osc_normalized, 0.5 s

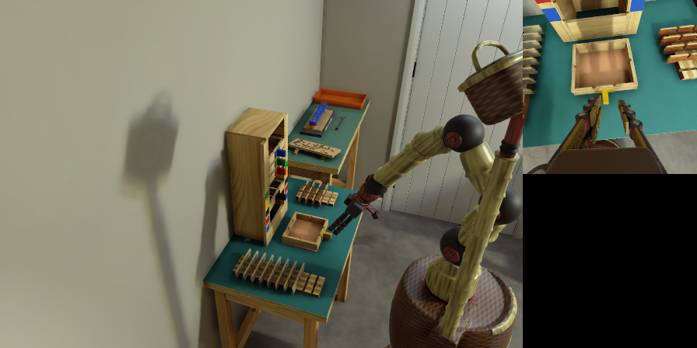R 500 -39 74, 46 13 -88, 22 -97 -3, 35. Base. Camera -131 1192 1268, 53 -64 -56, -78 -62 -3

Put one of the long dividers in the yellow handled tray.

[0.258, -0.292, 0.002, 0.083, 0.172, -0.515, 0.74, 0.000, 0.000, 0.000]
